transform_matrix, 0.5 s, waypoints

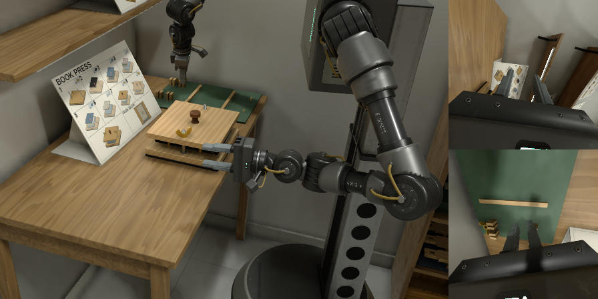R 545 -414 103, 0 -21 -98, -2 98 -21, 17. L 379 295 197, 99 -16 -5, 5 1 100, 40. Base. Camera 294 1355 854, 3 -86 -51, -100 -7 6
right matrix: -1.000 -0.020 -0.003 0.545 -0.019 0.978 -0.209 -0.414 0.007 -0.209 -0.978 0.103; gripper: 0.017
left matrix: 0.156 0.050 0.986 0.379 0.987 0.013 -0.157 0.295 -0.021 0.999 -0.047 0.197; gripper: 0.040
base: 0.000 0.000 0.000

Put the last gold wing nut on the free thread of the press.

right matrix: -0.998 -0.058 -0.030 0.552 -0.051 0.982 -0.179 -0.571 0.039 -0.177 -0.983 0.067
left matrix: 0.156 0.050 0.986 0.379 0.988 0.013 -0.157 0.295 -0.021 0.999 -0.047 0.198
